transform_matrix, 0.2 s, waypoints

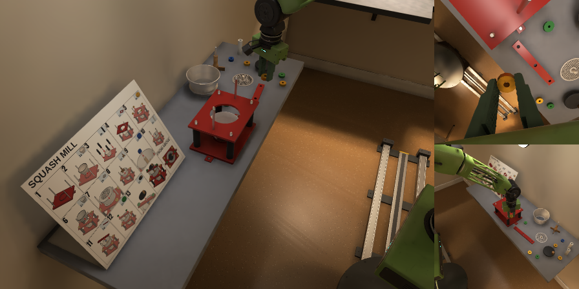R 753 3 177, 1 0 -100, 99 -14 1, 25. Base. Camera 247 839 855, 45 -53 -72, -75 -66 1
matrix: 0.141 0.990 0.008 0.753 0.990 -0.141 -0.004 0.003 -0.002 0.009 -1.000 0.177; gripper: 0.025
base: 0.000 0.000 0.000

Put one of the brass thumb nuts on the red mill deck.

matrix: -0.167 0.986 0.009 0.753 0.986 0.167 -0.001 0.016 -0.002 0.009 -1.000 0.177; gripper: 0.000
